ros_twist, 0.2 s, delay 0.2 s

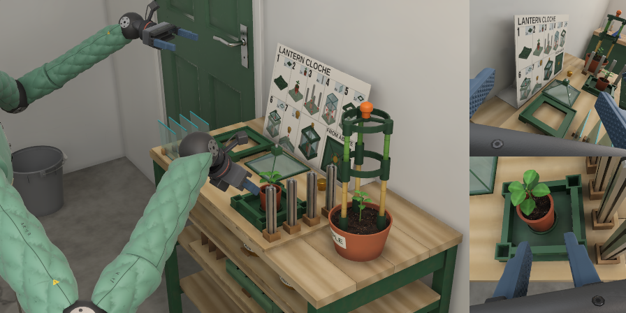R 717 -286 120, 64 25 -73, 37 -93 0, 36. L 737 360 289, 62 -78 -12, -78 -62 2, 110. Base. Camera 252 -1645 970, 27 84 -47, 95 -32 -4

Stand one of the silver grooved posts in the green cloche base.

right_twist: {linear: {x: 0.024, y: -0.141, z: 0.057}, angular: {x: -0.01, y: 0.02, z: -0.23}}
right_gripper: {position: 0.036}
left_twist: {linear: {x: 0.000, y: -0.002, z: 0.000}, angular: {x: 0.00, y: 0.00, z: 0.00}}
left_gripper: {position: 0.110}
cmd_vel: {linear: {x: 0.000, y: 0.000}, angular: {z: 0.00}}
